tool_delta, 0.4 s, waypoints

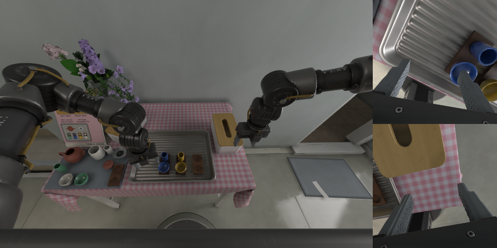R 257 517 323, 0 100 0, 100 0 4, 68. L -174 588 261, 0 100 0, 94 0 33, 74. Base. Head 0 50. Camera 679, 0 77 64, 100 0 0

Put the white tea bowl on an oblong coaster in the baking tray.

R500500500 L529354498500500476500 B500500500 E500500
